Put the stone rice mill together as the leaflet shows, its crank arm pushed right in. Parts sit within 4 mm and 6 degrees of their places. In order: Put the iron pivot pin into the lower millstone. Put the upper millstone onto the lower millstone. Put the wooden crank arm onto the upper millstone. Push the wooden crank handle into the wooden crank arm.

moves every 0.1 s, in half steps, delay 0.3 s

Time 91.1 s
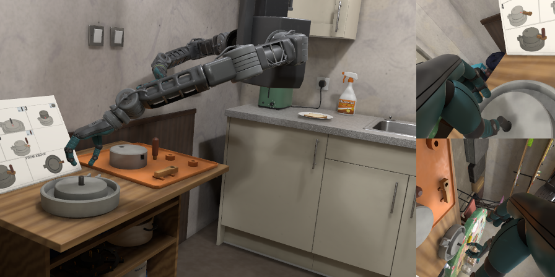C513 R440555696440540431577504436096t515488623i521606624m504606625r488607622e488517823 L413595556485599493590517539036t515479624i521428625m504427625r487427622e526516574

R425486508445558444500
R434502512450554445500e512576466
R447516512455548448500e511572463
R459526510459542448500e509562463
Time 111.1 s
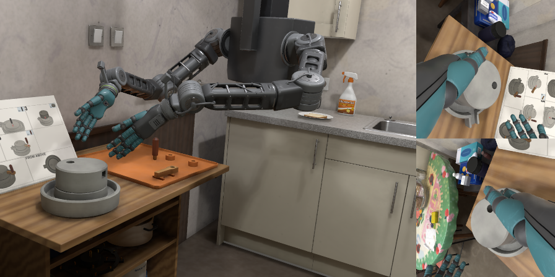C513 R421564582547519414430568477029t555604574i526643596m504654602r482645597e455556710 L442566559423520560533432565029t555396574i527356597m504347602r482355597e576533572

R501498497 B492535564
B494534561
B497529552
Ri500500499 B498521538
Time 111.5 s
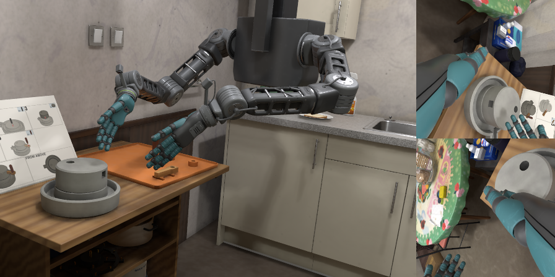C513 R444564561557519420434568469029t555604574i526643597m504654602r482645597e465556689 L468566540416520550525432569029t555396574i527356597m505347602r482355597e604533569

B499510520
hold
hold
hold
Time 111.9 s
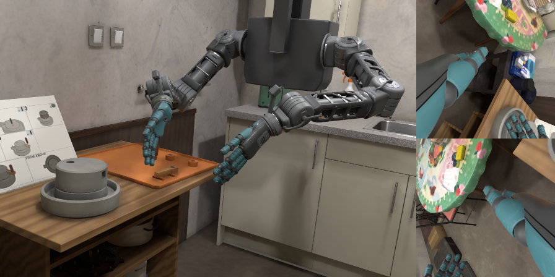C513 R482564535570519431440568458029t555604574i526643597m504654602r482645597e478556666 L508566518409520535513432573029t555396574i527356597m505347602r482355597e634533570

hold
hold
hold
hold
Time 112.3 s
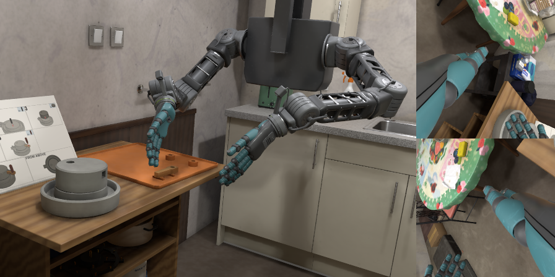C513 R485564533571519432441568457029t555604574i526643596m504654602r482645597e478556665 L512566517408520534512432573029t555396574i527356597m505347602r482355597e635533570

hold
Rt505497502i500498503m500499501
Rt520478514i499490512m500492508r501490509
Rt520449532i499480519m501481516r503446524
Rt495423544i498472521m502465520r506407501
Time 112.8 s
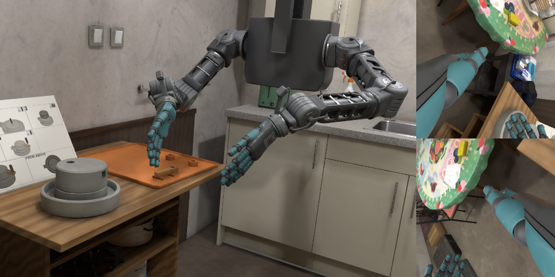C513 R485564533571519432441568457029t555604574i526643596m504654602r482645597e478556665 L512566517408520534512432573029t555396574i527356597m505347602r482355597e635533570

Rt451412536i498474516m502466515r507415459
Rt446438519i499483509m501478507r505455451
Rt460463501m500488501
Ri500497501r500499493
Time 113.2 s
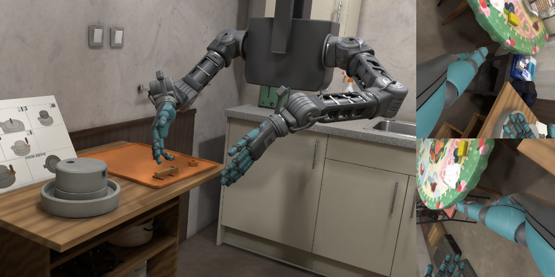C513 R485564533571519432441568457049t576569598i525628612m505639615r484607619e478556665 L512566517408520534512432573029t555396574i527356597m505347602r482355597e635533570

Rt492496499i500498501m500496500r500500495
R498504513496492508500t496513500i500488500m500488500
R496512537492482520500i500489500m500488500
R493520559489472529500i500490499m500488500
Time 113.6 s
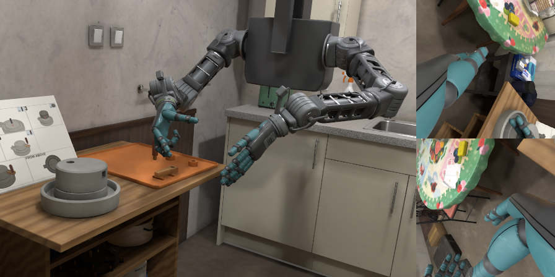C513 R485564533571519432441568457096t519490624i524604625m506607625r490540570e478556665 L512566517408520534512432573029t555396574i527356597m505347602r482355597e635533570

R491524573485464537500t500506500i500496500m500488500
R490524577482460540500t500500498i500494500m500495500
R491526581482460540500t500502498i500495500m500495500
R493526580482460540500t500501500i500496500m500496500r500501499
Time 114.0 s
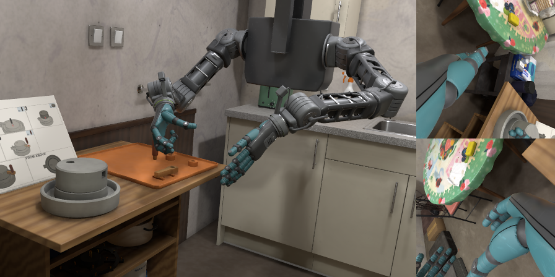C513 R485566538575523438439560449078t515501625i524592625m506595625r490540567e475558672 L512566517408520534512432573029t555396574i527356597m505347602r482355597e635533570

R493524580482458540500t501516500i499490500m500489499r500500497
R493522578482458540500t500506500i500496500m500497500r500500499
R493524580482458542500t501517498i500493500m500494499r500500498
R496526582482458542500t499494500i501505500m500505501r500500502
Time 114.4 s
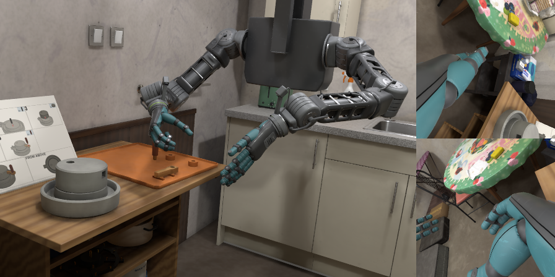C513 R483573558580543458444530423064t515506624i524585625m506585625r490540566e468560687 L512566517408520534512432573029t555396574i527356597m505347602r482355597e635533570

R496524582482460540500m500505500
R495524580482460540500
R496524582482458542500i500502500
R498526581482458542500
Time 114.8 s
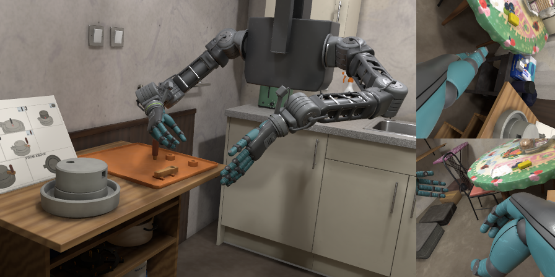C513 R482579576574563475465504406045t516519624i524579625m506579625r490540565e463559700 L512566517408520534512432573029t555396574i527356597m505347602r482355597e635533570

R498526581482460540500
R498526583482460540500
R496526583482460542500
R496526583482458542500
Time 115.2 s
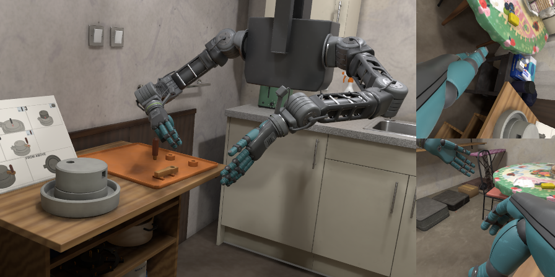C513 R480585594557581485497484401061t514509625i524584625m506584625r490540566e460556714 L512566517408520534512432573029t555396574i527356597m505347602r482355597e635533570

R499526585482458542500
R499526585482460540500
R498528587484460539500e490438565
R497528585484460541500
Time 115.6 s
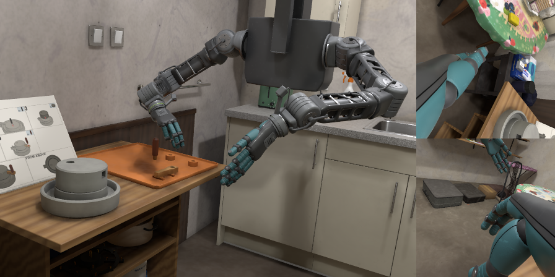C513 R478591612534593486532475409061t514509625i524584625m506585625r490540566e458550729 L512566517408520534512432573029t555396574i527356597m505347602r482355597e635533570

R495528586482460542500
R497536579483464537500
R499546566486468532500
R499550540491478524500
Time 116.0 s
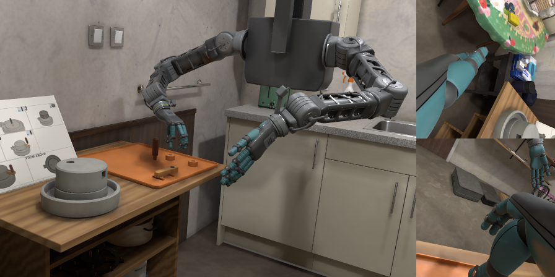C513 R477597630508598480564479426061t514509625i524584625m506585625r490540566e456537743 L512566517408520534512432573029t555396574i527356597m505347602r482355597e635533570

R497550516496488512500
R498536501
R501516497
hold
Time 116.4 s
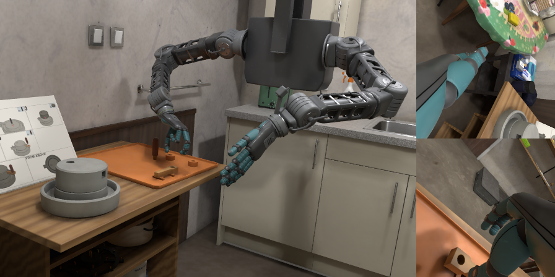C513 R476606643491595470583490445061t514509625i524584625m506585625r490540566e456525750 L512566517408520534512432573029t555396574i527356597m505347602r482355597e635533570

hold
R499502498
R496518493
R493536485503500501500t501504500i500495500m500495500
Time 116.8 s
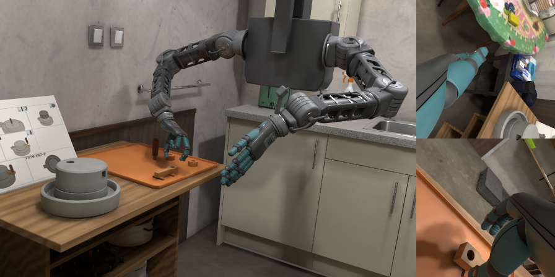C513 R476610643490594469584491446061t514509625i524584625m506585625r490540566e458530750 L512566517408520534512432573029t555396574i527356597m505347602r482355597e635533570

R497544486
R499540490t500504500i500495500m500495500
R498534494t500499500i499500500m500500501
R497526497t500505500i500497500m500498500r500500499
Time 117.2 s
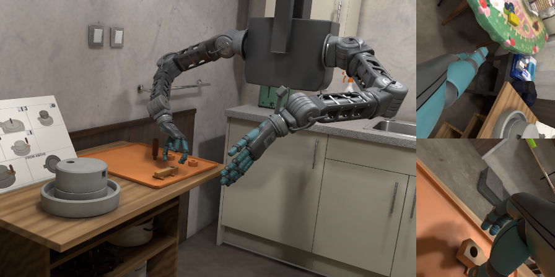C513 R475614642490595470584492446059t515510625i524583625m506583625r490540566e459536749 L512566517408520534512432573029t555396574i527356597m505347602r482355597e635533570

R499514498t500503500i500499500m500499500
Rt500508499i500495500m500495499
Rt500500499i500501500m500499500
Rt500504500i500495500m500495500
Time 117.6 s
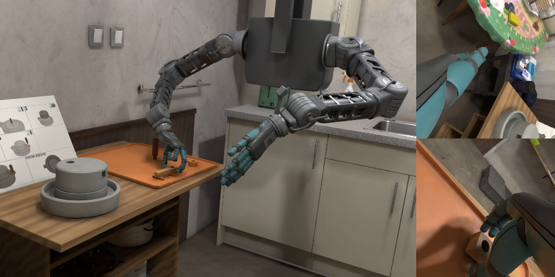C513 R474621640490595470584492446053t515512625i523579625m506580626r490540566e462543747 L512566517408520534512432573029t555396574i527356597m505347602r482355597e635533570

Rt500503500i500495500m500496500r500500501
Rm500495500
Rt500504500i500495500m500495500
Rt500504500i500495500m500496500
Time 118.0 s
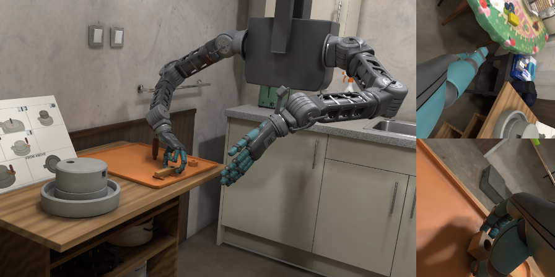C513 R474622640490595470584492446044t515518624i524576626m506576625r490540566e462543747 L512566517408520534512432573029t555396574i527356597m505347602r482355597e635533570

Ri500495500m500495500
Rt500504500i500494500m500495500
Rt500499500i500499500m500498500
Rt500509499i499496499m500498499r500500499
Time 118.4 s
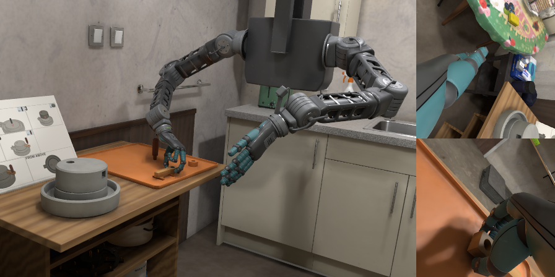C513 R474622640490595470584492446032t515523624i524569626m506569625r490540566e462543747 L512566517408520534512432573029t555396574i527356597m505347602r482355597e635533570

Rt501518495i499493497m500494497r500500497
Rt502525493i499489497m500491496
Rt502522493r500500497
Rt502522493i498487496m499489496r500500497
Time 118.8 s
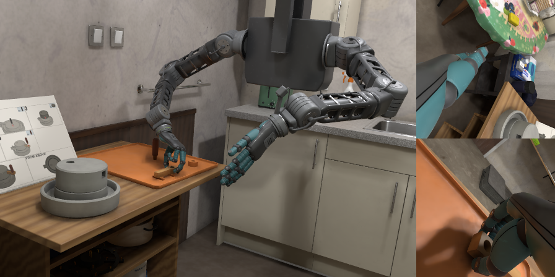C513 R474622640490595470584492446030t515522625i524567626m506567625r490540566e462543747 L512566517408520534512432573029t555396574i527356597m505347602r482355597e635533570

Ri498487496r500500497
Rr500500497
R499496498
R498470494498502501500r500501497
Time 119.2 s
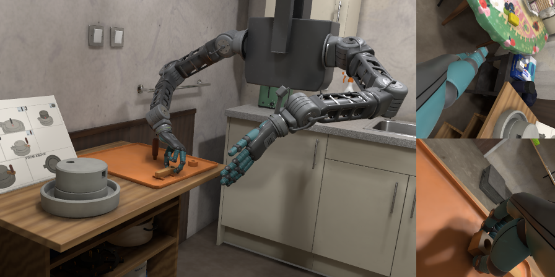C513 R474622640490595470584492446027t515525624i524566626m507567625r490540562e462543747 L512566517408520534512432573029t555396574i527356597m505347602r482355597e635533570

R496444482499506503500
R494446451499516503500
R491460417499528504500r500501499
R492476399497536505500
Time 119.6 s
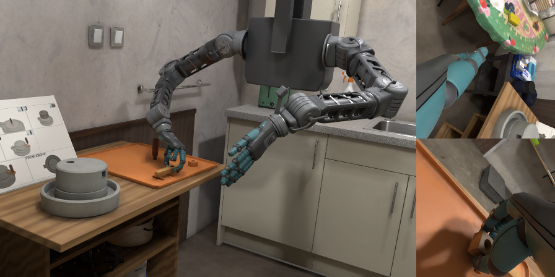C513 R474620640489595469584492446027t515525624i524566625m506567625r490540559e461542747 L513566517408520534512432573029t555396574i527356597m505347602r482355597e635533570

R488484396496538508500
R488488396498538507500r500501499
R488488394497538505500
R488488394496538506500
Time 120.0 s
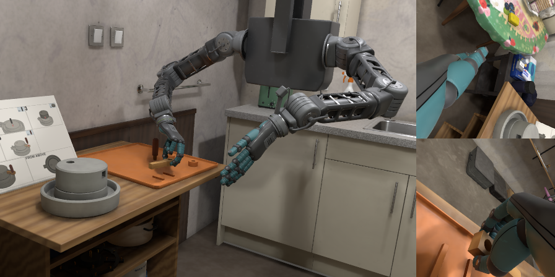C513 R472611625481594472572494431027t515525624i524566625m506567625r490542557e461547740 L512566517408520534512432573029t555396574i527356597m505347602r482355597e635533570

R488490396496538508500
R488490396499538509500
R488488394498538507500
R488488394496538508500
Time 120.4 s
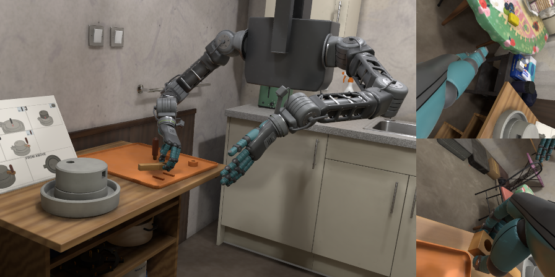C513 R469608603470593477550495414027t515525624i524566625m506567625r490543556e468563723 L512566517408520534512432573029t555396574i527356597m505347602r482355597e635533570

R488490396496536508500
R488490396498536507500
R486490395499538509500
R488492394499538509500e532466382
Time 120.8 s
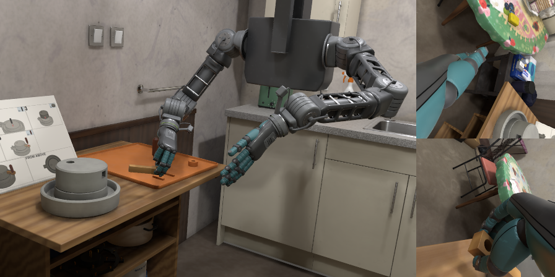C513 R466606580460591485524495403027t515525624i524566625m506567625r490543556e479572699 L512566517408520534512432573029t555396574i527356597m505347602r482355597e635533570

R487492399498538507500e514442384
R479492406496536508500e519432388
R478494415496532508500t503523493
R476508443499522504500
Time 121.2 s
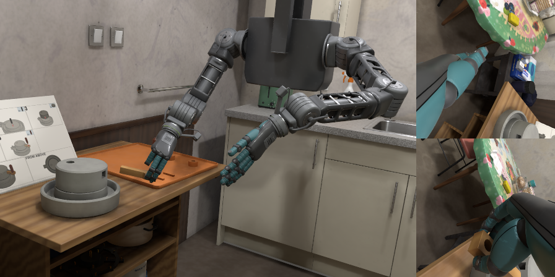C513 R463604561454589495500494400027t515525624i524566625m506567625r490543556e488568674 L512566517408520534512432573029t555396574i527356597m505347602r482355597e635533570

R469520477499512503500
R470522499
R487514504
R498504501500500500500
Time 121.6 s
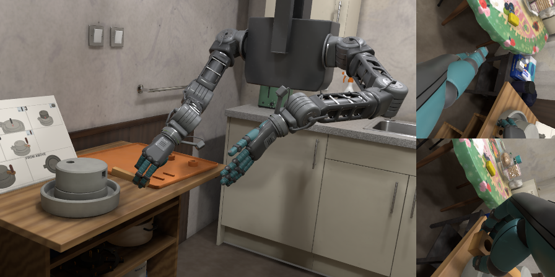C513 R459602540450587506475492404027t515525624i524566625m506567625r490543556e494554651 L513566517408520534512432573029t555396574i527356597m505347602r482355597e635533570

hold
hold
hold
hold
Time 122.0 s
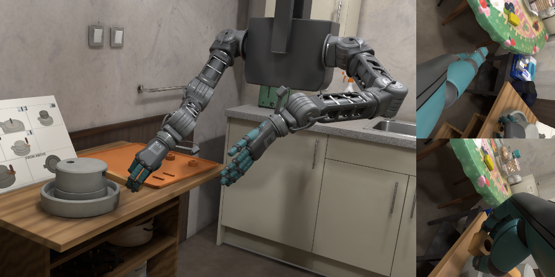C513 R455605540450586506473491404027t515525624i524566625m506566625r490543556e494552650 L512566517408520534512432573029t555396574i527356597m505347602r482355597e635533570

R500502500
hold
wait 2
R497500503503500501500
R496502508
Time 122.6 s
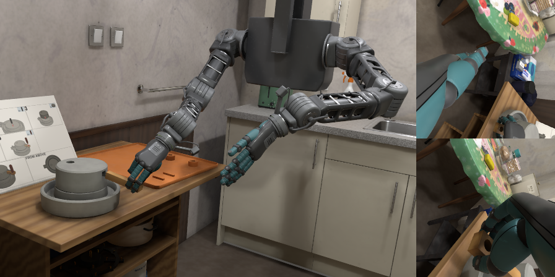C513 R455605540450586507472491404027t515525624i524566625m506566625r490543556e494552650 L512566517408520534512432573029t555396574i527356597m505347602r482355597e635533570

R495504510503498501500
R495504510503498503500
R494502508
R491500505503500501500
R489502504
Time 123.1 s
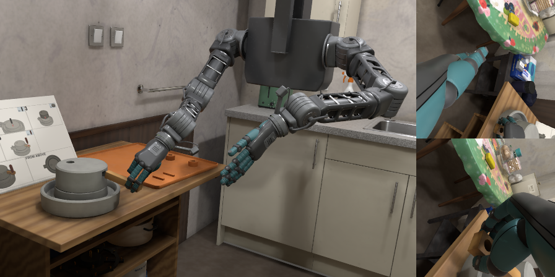C513 R454606542449586508473493404027t515525624i524566625m506566625r490543556e494553651 L512566517408520534512432573029t555396574i527356597m505347602r482355597e635533570

R492502501
R496506501
R498508501
R498506501499500496500
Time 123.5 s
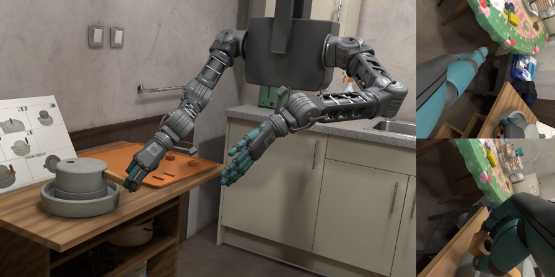C513 R452606543448585509473494404027t515525624i524566625m506566625r490543556e493553651 L512566517408520534512432573029t555396574i527356597m505347602r482355597e635533570

R498496501497500492500
R496490501496500489500
R494488502496500489500
R494488502496500489500
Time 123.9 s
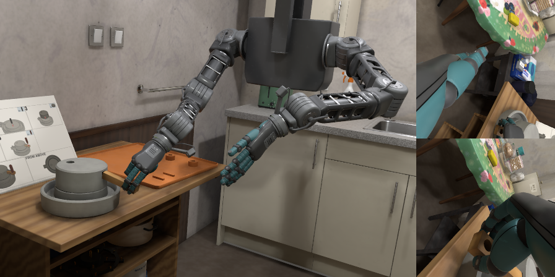C513 R452608543449585509473494404027t515525624i524566625m506566625r490543556e493553651 L512566517408520534512432573029t555396574i527356597m505347602r482355597e635533570

R494488502496500489500
R492490503496500489500
R492490503497500491500
R492490503497500491500
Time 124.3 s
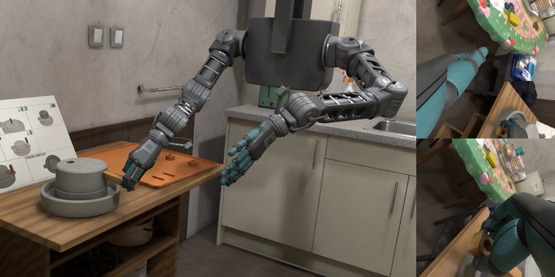C513 R451605543456590506473493404027t515525624i524566625m506566625r490543556e491554653 L512566517408520534512432573029t555396574i527356597m505347602r482355597e635533570

R492490503497500491500
R492490503497500491500
R492492503497500492500
R491496503
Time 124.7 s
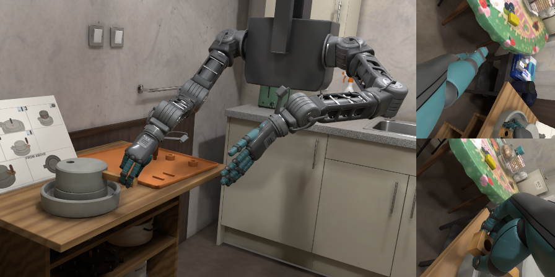C513 R450603544463593504473493404027t515525624i524566625m506566625r490543556e489554654 L512566517408520534512432573029t555396574i527356597m505347602r482355597e635533570

R489498504
R489498504
R489500504
R488500502
